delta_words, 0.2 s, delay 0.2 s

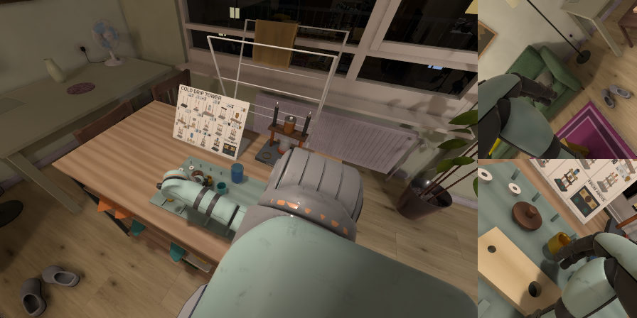R -154 645 441, 0 100 0, 43 0 90, 68, tips 13 -1 104, 20 79 105, 5 80 105. L -561 171 -152, 0 100 0, 89 0 -45, 81, tips 13 10 103, 18 -89 104, 3 -90 105. Base. Head -63 46. Camera 698, 0 72 70, 100 -1 0

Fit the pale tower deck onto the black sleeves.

R right 2 down 1 away 1 tipaway 0 close 1t500500500i500500500m500500500 L right 0 B500500500 E500500
